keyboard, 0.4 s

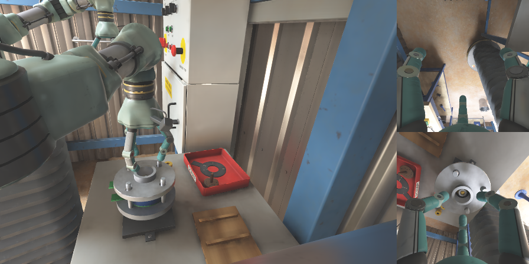R -115 276 421, 0 100 0, -96 0 -26, 60, tips 0 -39 147, 33 19 147, -33 19 147. L -372 133 953, 0 100 0, 71 0 -71, 142, tips 0 82 147, 71 -41 147, -71 -41 147. Base. Camera 462, 2 43 90, 100 -5 0

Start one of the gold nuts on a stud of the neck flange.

R> d2 w10 q3 x7 thumb 0 6 1 index -5 -3 0 middle 5 -3 0
